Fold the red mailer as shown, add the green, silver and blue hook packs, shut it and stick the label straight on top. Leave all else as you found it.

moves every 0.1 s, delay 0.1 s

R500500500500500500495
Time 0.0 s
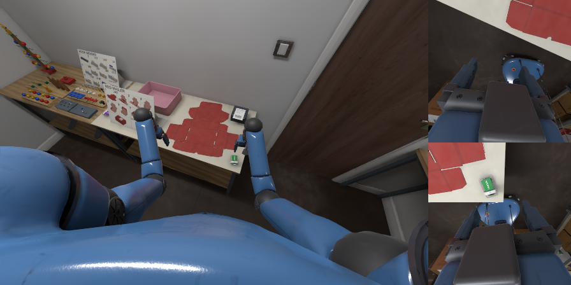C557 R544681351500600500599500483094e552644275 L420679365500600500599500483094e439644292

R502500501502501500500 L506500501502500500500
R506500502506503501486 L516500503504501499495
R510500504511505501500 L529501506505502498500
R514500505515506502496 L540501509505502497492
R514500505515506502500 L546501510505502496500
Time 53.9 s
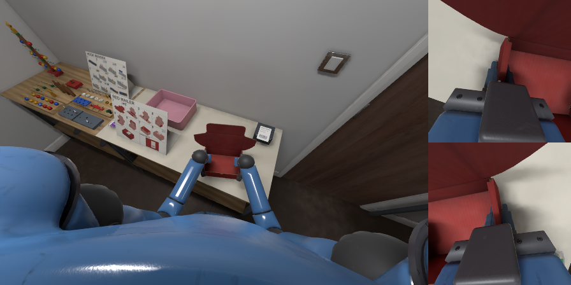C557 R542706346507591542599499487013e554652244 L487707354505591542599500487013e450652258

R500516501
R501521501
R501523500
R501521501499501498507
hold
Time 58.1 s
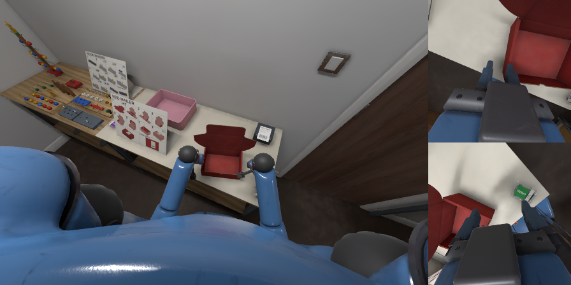C557 R556679314512598515539509408092e556652232 L475682337505595530599500486030e446652248

R517529471492533510500 L470483470491502501500
R512530480492523507500 L475486476495501501500
R507524489495513504500 L481491483
R503514495 L490496491
R501504499499501500500 L497499497500500500500
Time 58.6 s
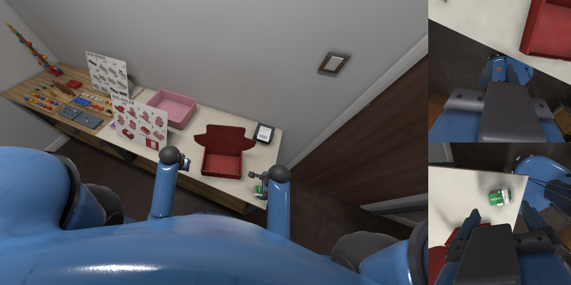C557 R564691300500600501484501401092e553651223 L461674323503598518599500484030e446651241

hold
hold
hold
hold
L500499499
R499499500
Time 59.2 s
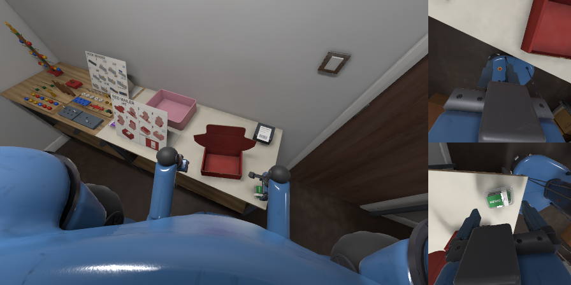C557 R564692300500600500483500401092e553651223 L460674322503598518599500484030e446651240

L500500499
hold
hold
R501514500500499500500
R501527500499498500500
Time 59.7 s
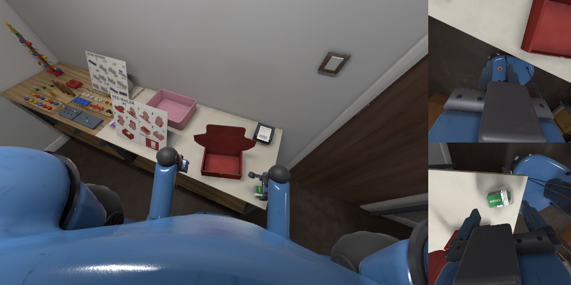C557 R564692300500600500483501401092e553651223 L460674322503598518599500484030e446651240

R500531500
R500530500
R500524500
R500517500
R500508500
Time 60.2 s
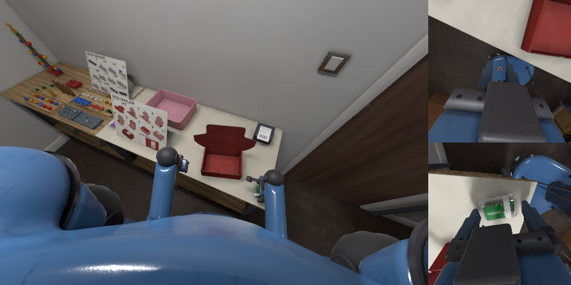C557 R564708300500600499485499401092e553651222 L460674322503598518599500484030e446651240

R500502500
hold
R500500499500500500497
hold
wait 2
R500500500500500500497
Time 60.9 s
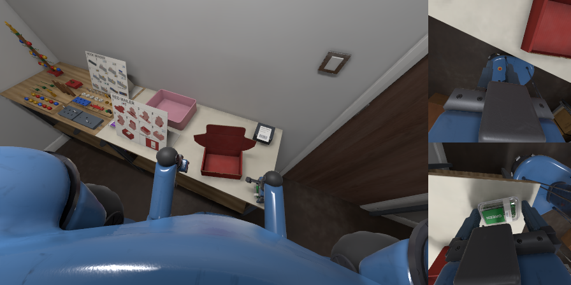C557 R564710300500600500485500401089e553651221 L460674322503598518599500484030e446651240

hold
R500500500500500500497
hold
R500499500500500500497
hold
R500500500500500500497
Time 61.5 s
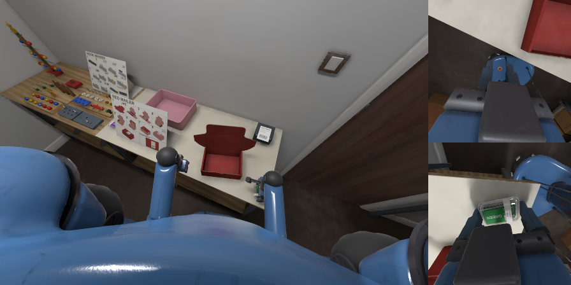C557 R564710300500600500485500401082e553651221 L460674322503598518599500484030e446651240

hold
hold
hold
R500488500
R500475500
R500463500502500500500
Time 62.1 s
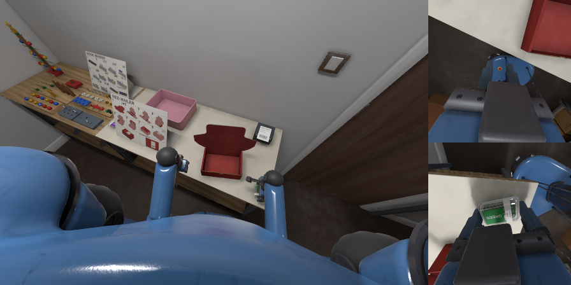C557 R564706300500600500485500401082e553651221 L460674322503598518599500484030e446651240

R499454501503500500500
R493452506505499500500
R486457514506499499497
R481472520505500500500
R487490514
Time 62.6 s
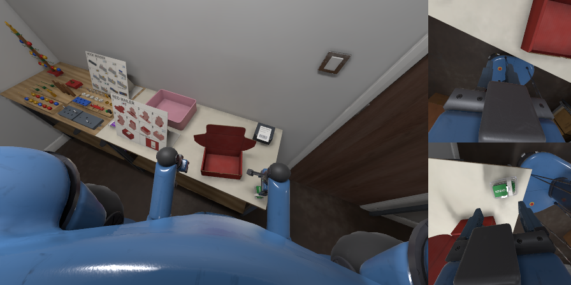C557 R560683305501600509486509401079e554651224 L460674322503598518599500484030e446651240

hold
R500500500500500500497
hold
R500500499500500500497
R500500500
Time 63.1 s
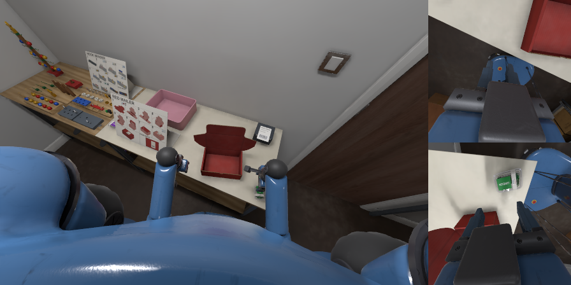C557 R558682307501600509485509402070e555652227 L460674322503598518599500484030e446651240

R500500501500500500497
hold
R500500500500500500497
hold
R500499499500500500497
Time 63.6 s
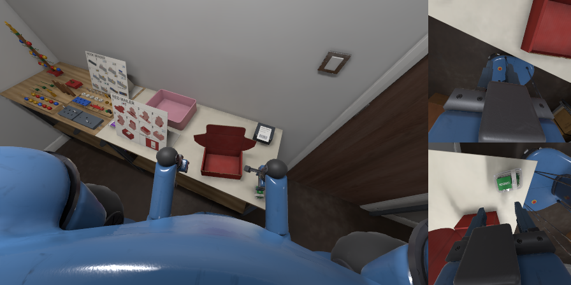C557 R558682307501600509485509401064e555652227 L460674322503598518599500484030e446651240

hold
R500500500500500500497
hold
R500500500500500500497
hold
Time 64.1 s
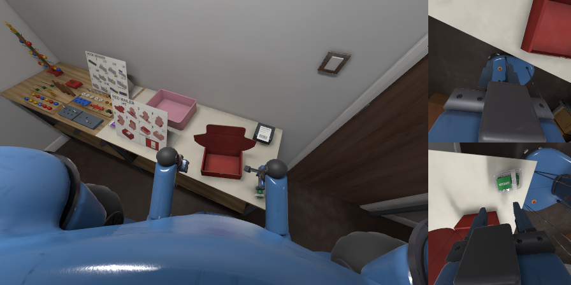C557 R558682307501600509485509401055e555652227 L460674322503598518599500484030e446651240

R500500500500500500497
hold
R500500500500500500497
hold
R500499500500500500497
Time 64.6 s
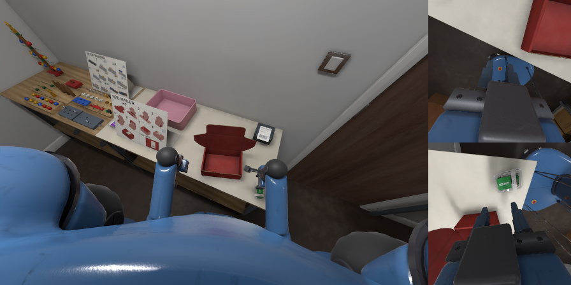C557 R558682307501600509485509401049e555652227 L460674322503598518599500484030e446651240

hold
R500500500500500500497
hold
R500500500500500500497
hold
